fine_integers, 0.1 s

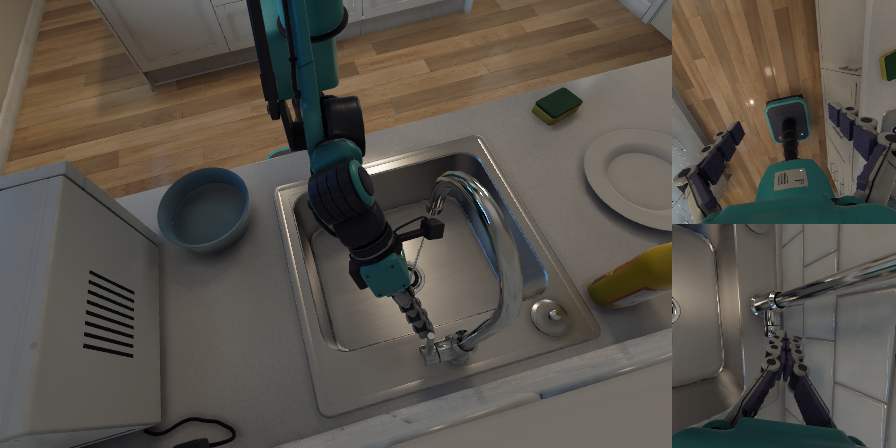R 32 -913 309, 30 -58 -76, -22 -81 54, 0. L 602 -76 502, 0 0 -100, 0 -100 0, 116. Camera -83 -996 862, 5 47 -88, 96 -25 -8
3159,-91275,30928,24819,-1633,4794,0,60167,-7616,50209,-31405,-2,30,11600

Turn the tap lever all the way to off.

3113,-92747,31021,24765,-1666,4781,5,60153,-7676,50216,-31406,0,13,11600
